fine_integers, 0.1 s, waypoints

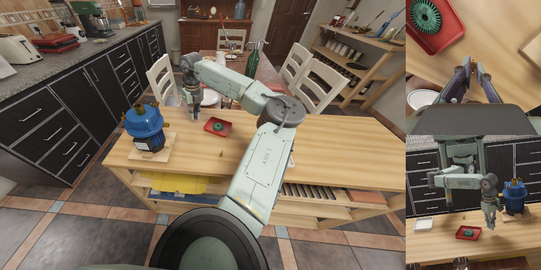R 770 98 58, 0 0 -100, -57 82 0, 11. Base. Head 5 47. Camera 236 7 490, 68 6 -73, 9 -100 0
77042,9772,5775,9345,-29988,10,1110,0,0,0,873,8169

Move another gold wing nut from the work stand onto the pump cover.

74021,14500,14073,20044,-24151,-11,22,23,28,-2,947,8149
